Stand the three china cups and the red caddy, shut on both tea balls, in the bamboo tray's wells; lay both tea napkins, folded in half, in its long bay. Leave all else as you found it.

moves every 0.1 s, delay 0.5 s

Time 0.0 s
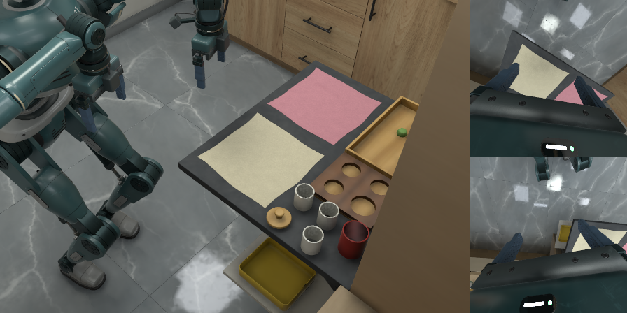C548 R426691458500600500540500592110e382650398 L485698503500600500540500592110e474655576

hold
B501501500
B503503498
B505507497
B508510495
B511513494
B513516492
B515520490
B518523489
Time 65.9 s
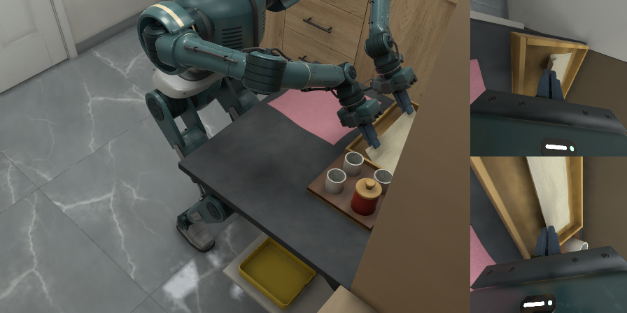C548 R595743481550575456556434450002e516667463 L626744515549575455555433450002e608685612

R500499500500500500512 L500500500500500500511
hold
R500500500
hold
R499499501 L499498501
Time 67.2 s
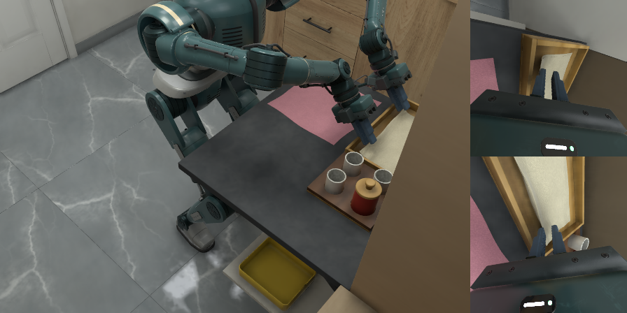C548 R591739485548576456556435449014e515662463 L622740519548576456556435449013e608683616

R462505533513500514500 L462505533514500515500
R462504532513501514500 L462505533514500515500
R465504530513501514500 L465504531513500513500
R469504527511500512500 L469504527511500512500
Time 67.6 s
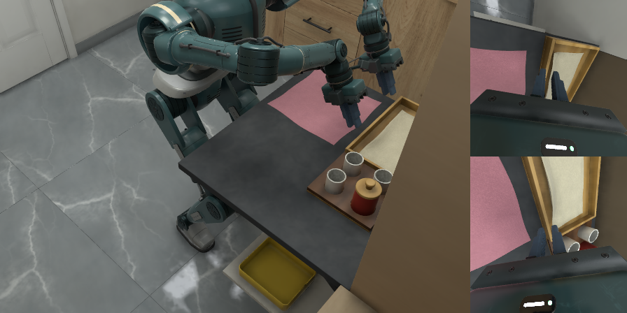C548 R578734495532590470566456439014e512659460 L610735529533590470566456439013e606679620

R477503519508500509500 L477503520508500509500
R485502512505500506500 L485502513505500506500
R493501506503500503500 L492501506503500503500
R497500504 L497500503502500502500
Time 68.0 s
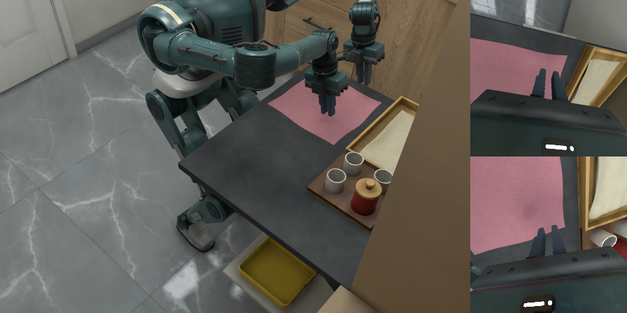C548 R562736509513599489572483433014e511662458 L594736543512599488572483433013e605678622

L499500501
hold
hold
R501506500500500501532 L501506499500500500533
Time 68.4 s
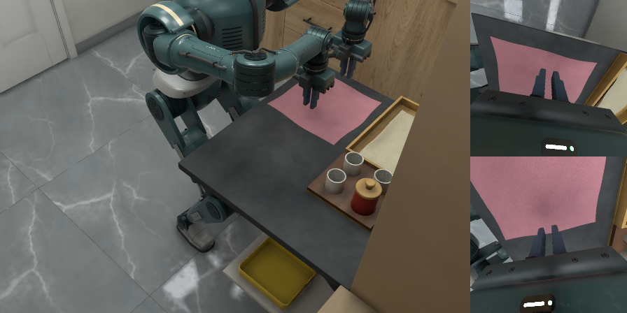C548 R553737517501600499573499432014e511664457 L585737551501600499573498432013e605678624

R501513500 L502512499
R501516500 L503515499
R500515500 L502515498
R500517500 L501517499
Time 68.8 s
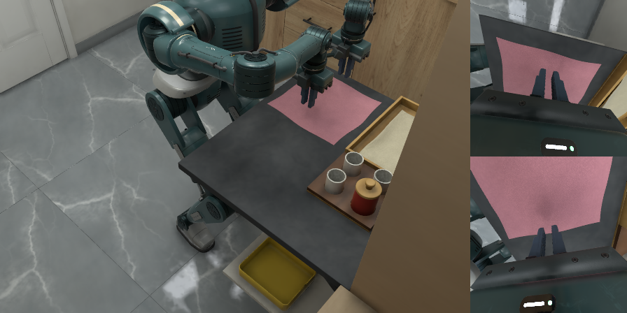C548 R552737517500600500573500432014e511664457 L584737551500600500573500432013e605678623

R500519500 L501518500
R501516500 L501516500
R500512500 L500512499
R500509500 L500509500e501498498
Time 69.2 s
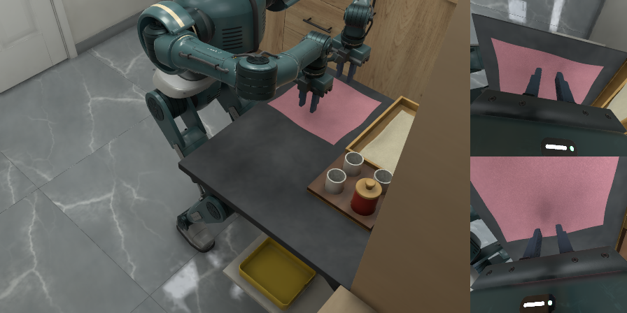C548 R553742518499600500573500432038e512668458 L585742551500600500573500432037e605680623

R500506500 L500506500e501497500
R500505500 L500504500e500502499
R500505500500500500500 Le500503500
hold
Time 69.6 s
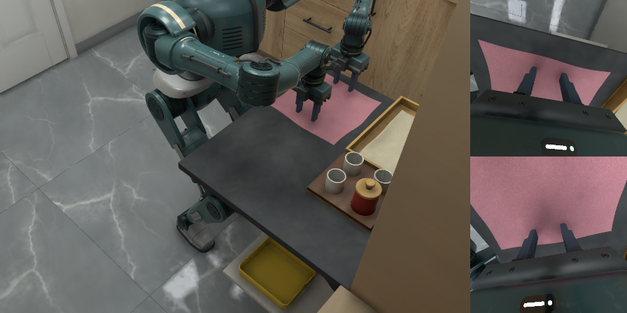C548 R553749518499600500573500432046e513672458 L586750551500600500573500432046e605683622

hold
R500506500500500500490 L500505500500500500490
R500506500500500500490 L500506500500500500490
R501506500500500500490 L501506500499500500490
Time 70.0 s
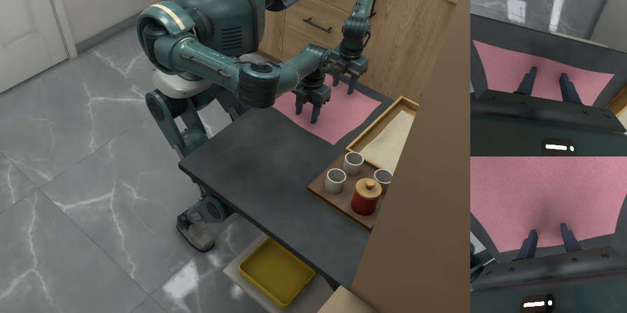C548 R553750518500600500573500432046e513672458 L585751551500600500573500432046e606682621

R501506499499500500490 L501506500499500500490
R501506499499500500490 L502506500499500500490
R501506498500500500490 L502506499500500500490
R501506498500500500490 L503506499500500500490
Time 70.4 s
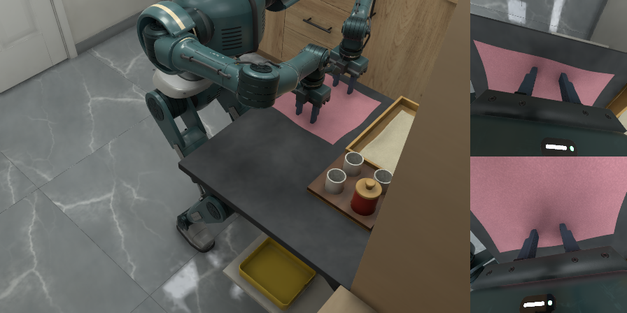C548 R553750518500600500573500432037e513672458 L585751551500600501573500432037e606682621

R501506498499500500490 L502506499499500500490
R501504498499500500491 L501504500499500500491
R501503498500500500495 L501503500500500500494
R501502498500500500495
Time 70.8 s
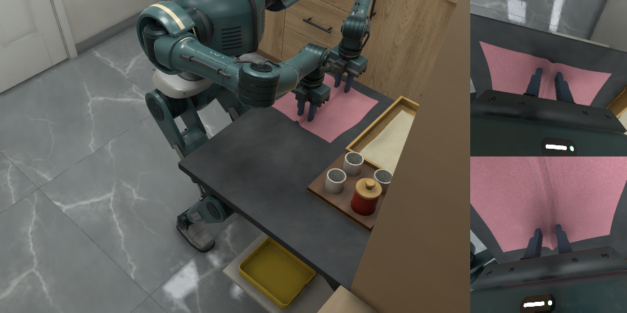C548 R553750518500600501573500432019e513672458 L585751551500600500573500432020e606682621

hold
hold
R500490499 L501491500
R500476499 L501477501
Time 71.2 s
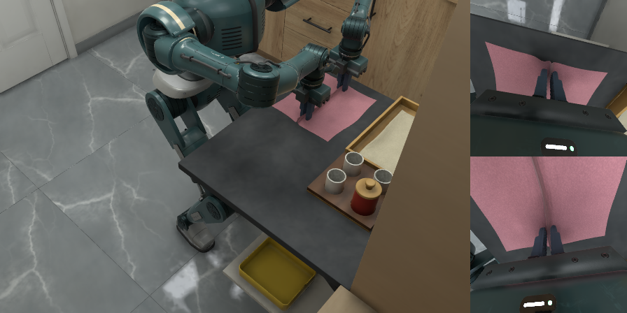C548 R553750518500600500573500432002e513672458 L585751551500600500573500432002e606682621

R500461499e495475500 L500462501
R500452500 L500453500
R500448500 L500449500
R501448498 L501449499
R508452492499501499500 L508452494499500499500e500481494
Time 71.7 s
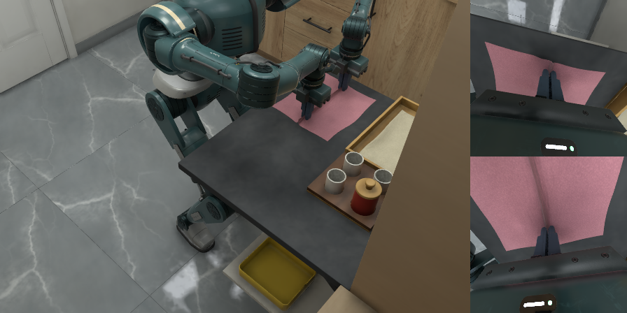C548 R553747518500600500573500432002e512670458 L586748550500600500573500432002e605681622

R518459485498501498500 L516458486498500498500
R529475475496500497500 L527473476497500496500
R537490467494499495500 L536489468495500494500
R541499463493499494500 L540498464494499494500
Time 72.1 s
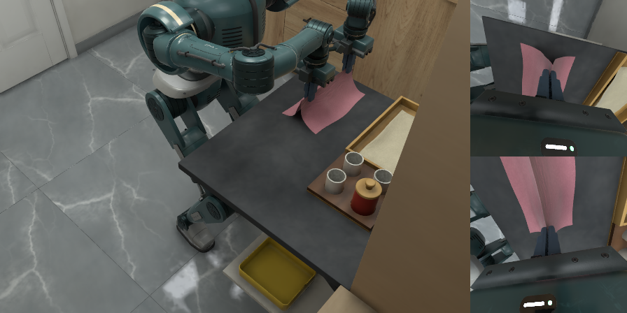C548 R553726518501600500573500432002e508657458 L586727551500600500573500432002e605674623

R541501463494500493500 L541500463494499494500
R541501463494500493500 L541500463494500493500e505497478
R541502463494500493500 L541501463493500493500
R542501463493500493500 L541501463493500493500
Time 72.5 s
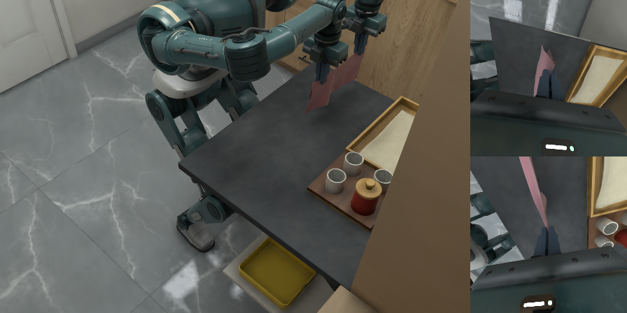C548 R563711509505600496573494432002e507653459 L594712543505600496573494432002e607669617

R542501463493499493500 L541501463494500493500
R542501463494499493500 L542500463494499492500
R542501464494500493500 L541501463493499492500e501499476
R539501467494500493500 L538501466493500493500
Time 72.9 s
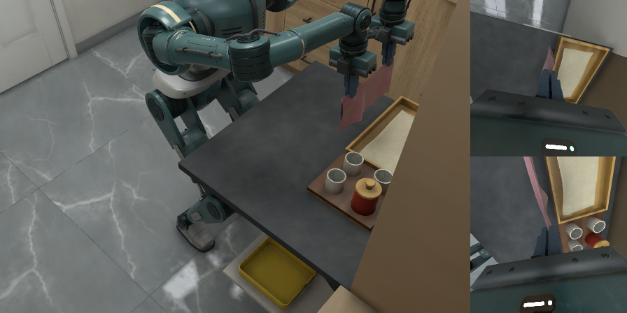C548 R581711493514598487572481433002e510655460 L612711527514598487572481433002e609668607

R534501471495499494500 L534499470494500494500
R525500478496499496500 L524500478496500496500
R516501487497500497500 L515500486498500497500
R509500494 L508501493498500498500
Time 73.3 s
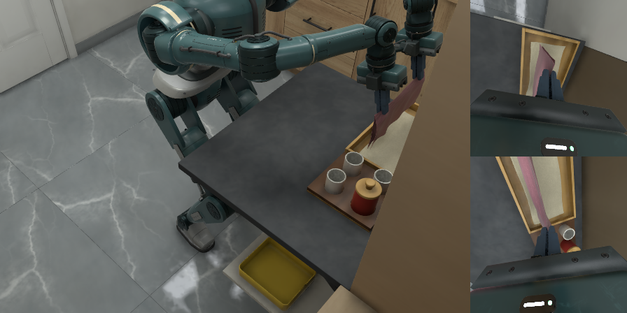C548 R599711477523595479570468436002e516659466 L630712511523595479570469436002e610669595

R505500497 L504500496
R502501499499500499500
R501501500 L501500499500500499500
hold
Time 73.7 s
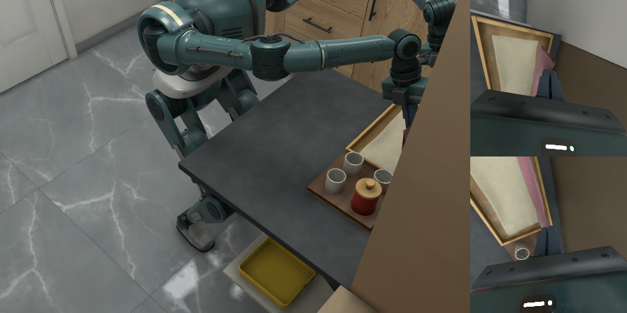C548 R612711466530592473568460439002e521663472 L642712500530592473568460438002e610670587

hold
R500500500
hold
hold
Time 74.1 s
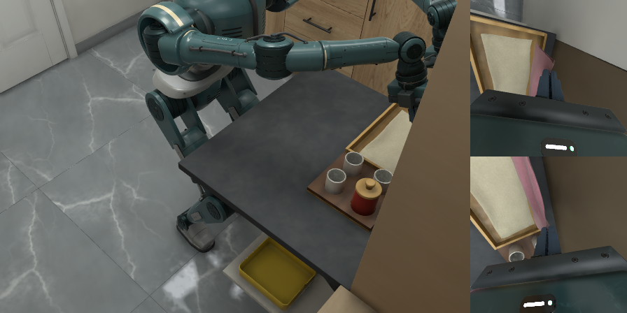C548 R614711465531591471567458439002e522664473 L644712498531591471567458439002e610670586

hold
hold
hold
hold
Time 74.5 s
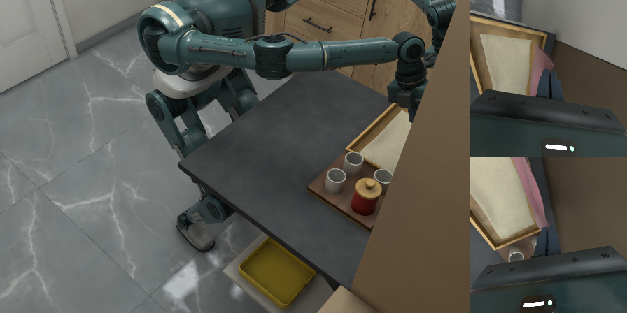C548 R614711465531591471567458439002e522664473 L644712498531591471567458439002e610670586

hold
hold
hold
hold
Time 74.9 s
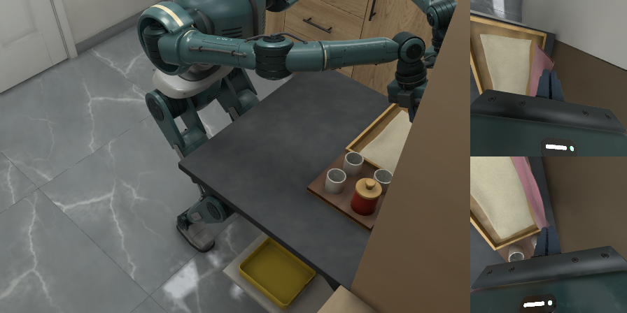C548 R614711465531591471567458439002e522664473 L644712498531591471567458439002e610670586

hold
hold
R501511500 L501511499
R502522500499500499500 L502522499499500499500
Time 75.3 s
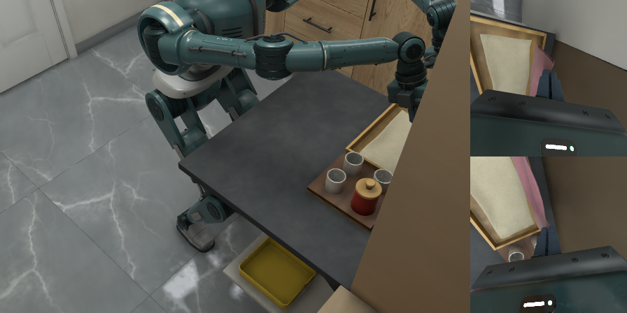C548 R614711465531591471567458439002e522664473 L644712498531591471567458439002e610670586

R501528501499500498500 L501529500
R498528504498500497500 L498529503498500498500
R493526508496500496500 L491527508496500496500
R488523513496500496500 L487524513495500495500
R484520515496500495500e491494487 L485521515495500495500e499506524
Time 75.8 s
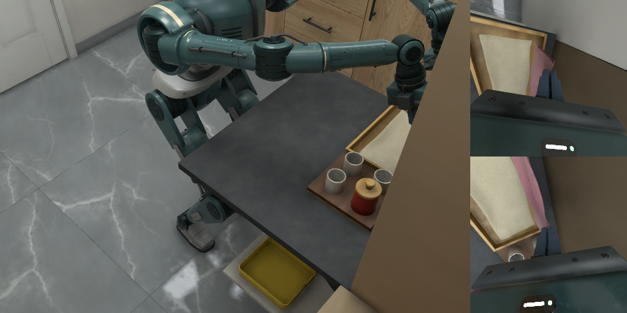C548 R614716465532590471567457439002e522666473 L645716498532590471567457439002e610672587

R484520514495500495500 L484520514496500496500
R484519514495500495500 L483520515496500496500
R484519515496500495500 L483520516496500495500
R484515515496500495500 L484517515496500495500
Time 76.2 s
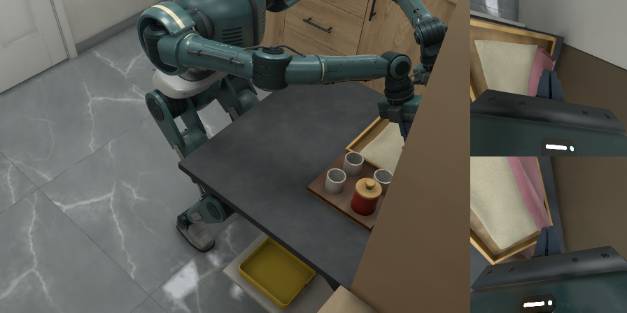C548 R611727468536587467564451441002e519668467 L642728501537587467564450442002e611678594

R484513515496500496500 L484514515496500495500
R484512515496500496500 L484512515496500496500
R486510513496500496500 L485510513496500496500
R490507510497500497500 L489508509497500497500
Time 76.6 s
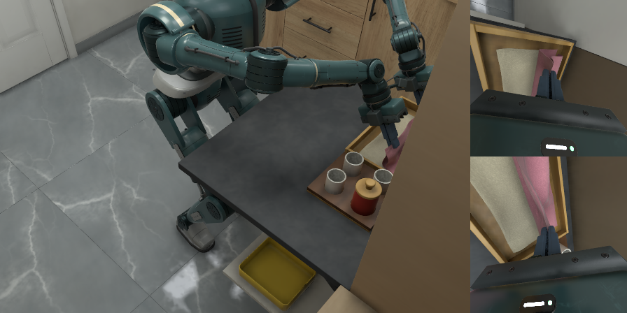C548 R604736475543581461560442445002e517667464 L634737508543582461560442445002e610681603

R494504505 L494505505
R497502502 L498502502
R499501500500500500500 L500500501500500500500
R500500500
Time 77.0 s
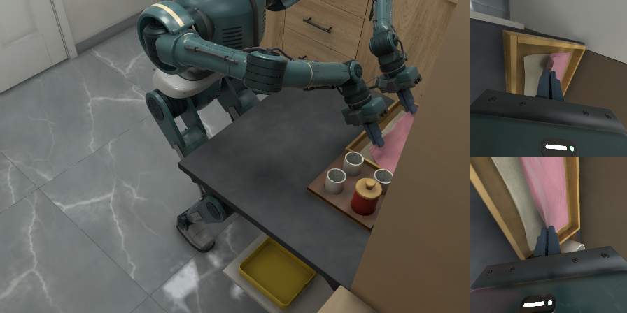C548 R597741481548576456556435449002e517667464 L627742514548576456556435449002e609685611

L500500500
R501500500500500499511 L500500500500500500511
hold
R500500500500500500500
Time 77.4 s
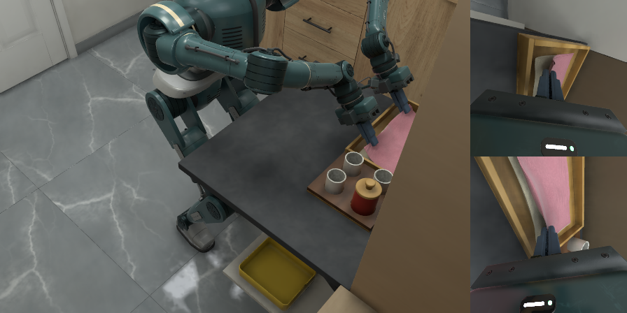C548 R595742482549575455555433450002e517667464 L626743515549575455555433450002e608686613

hold
R499498501 L499499501
R496493504 L495494504
R493488508 L493487509
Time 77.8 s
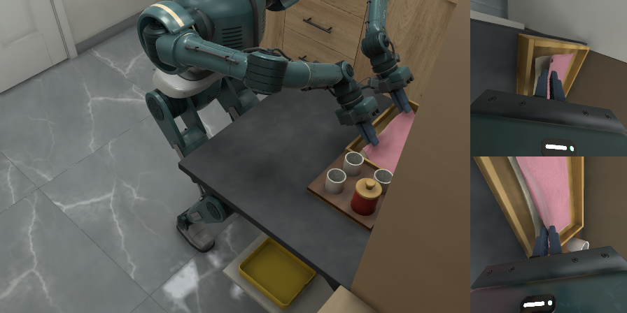C548 R595742482550574455555433450013e517667464 L626743515549574455555433450013e608686613

R497488511502500503500 L496482519501500501500
R505491513504500505500 L501481529503500503500
R515495516507500508500 L499477534505500505500
R522499517510500511500 L494471535505500505500
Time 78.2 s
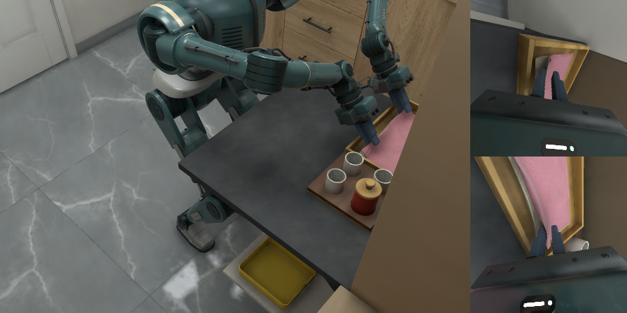C548 R595741483550574455555433450013e516666464 L625742516549575455555433450013e608685614

R521504514510500510500 L486467533505500505500
R515510510507500508500 L481467529505500506500
R510517504505500505500 L481470524505500505500
R506521501503500503500 L485475520504500504500
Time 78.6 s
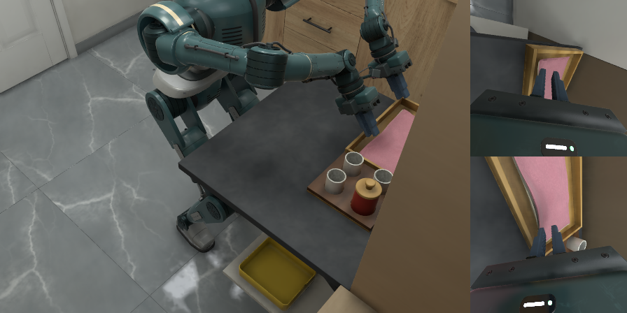C548 R597737489544580460559440446013e518665467 L624733527546578458558438448013e604681625

R503518500502500502500 L490483514503500503500
R500510499 L494490508502500502500
R497497499 L497495503
R495485500 L498498501
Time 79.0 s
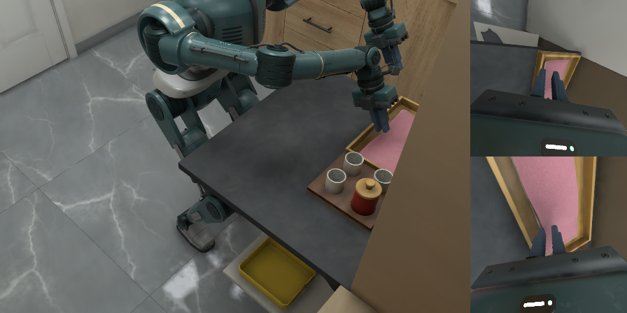C548 R604741493533589470566455440013e523671473 L617719540540584464562446444013e599677635

R493475500500500500500 L499499501
R492474500
R495483500
hold
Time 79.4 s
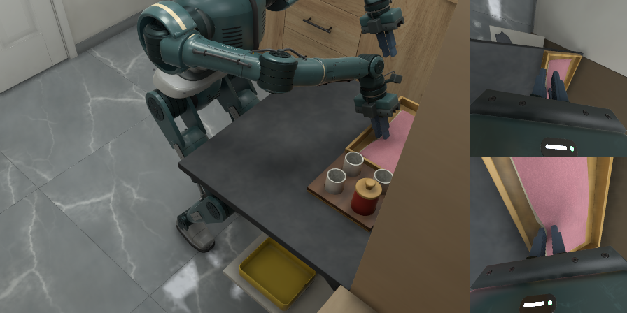C548 R604745493531591471567458439013e524674474 L613714545537586466564450442013e597676637

hold
hold
R490494501500500500540 L500500500500500500540
R479486502499500499540 L500500500500500500540
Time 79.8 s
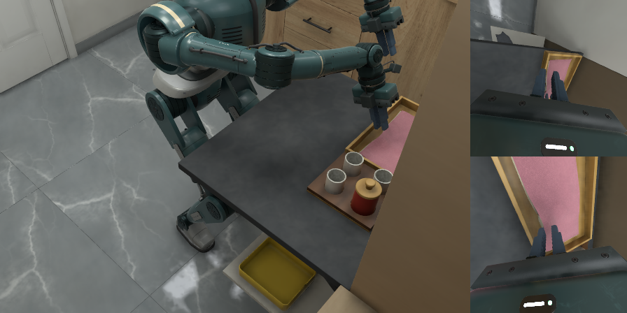C548 R601735493532590471567457439013e521668471 L613714545537586466564450442013e597676638

R470478502498500498540 L499500500500500500540
R463474503498500498540 L500500500500500500540
R459471503498500498540e476470483 L500500500500500500540
R459471503498500498540 L500500500500500500540
R462474503498500498540 L500499500500500500540
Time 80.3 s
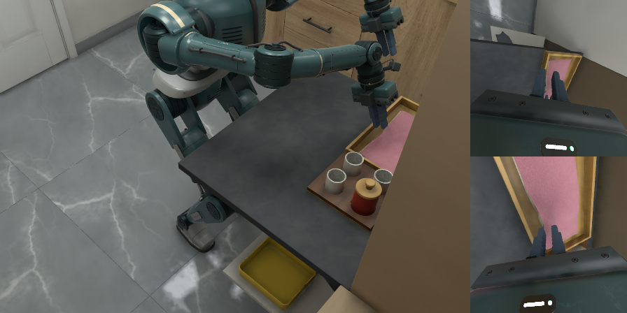C548 R598734493532590471567457439020e519665468 L613714545537586466564450442023e597676638

R468478503499500499540 L500499500500500500540
R478485502499501499540 L500500500500500500538
R487491501
R494496500
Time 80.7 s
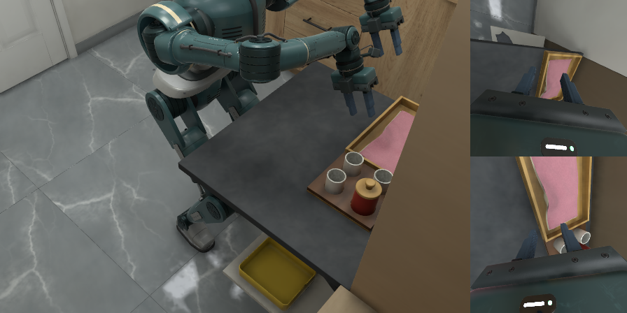C548 R582722495535588468565453441056e509653461 L613714545537586466564450442059e597677638

R497498500
hold
hold
hold
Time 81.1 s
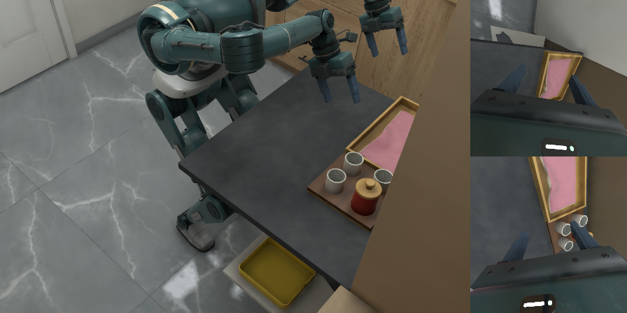C548 R570714496537586466564450442092e503647458 L613714545537586466564450442095e597676638

hold
hold
hold
hold
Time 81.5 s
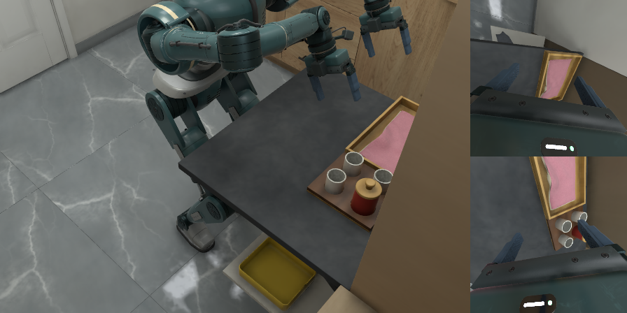C548 R568713496537587466564450442109e503647457 L613714545537586466564450442110e597676638

hold
hold
hold
hold
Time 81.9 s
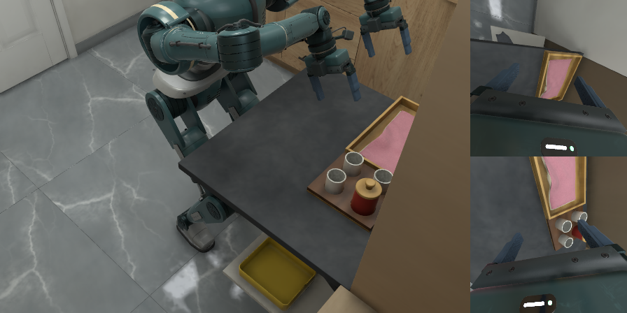C548 R568713496537587466564450442109e503647457 L613714545537586466564450442110e597676638

hold
hold
hold
hold
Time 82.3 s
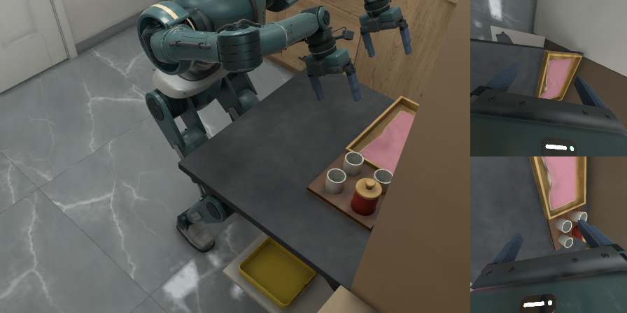C548 R568713496537587466564450442109e503647457 L613714545537586466564450442110e597676638

done
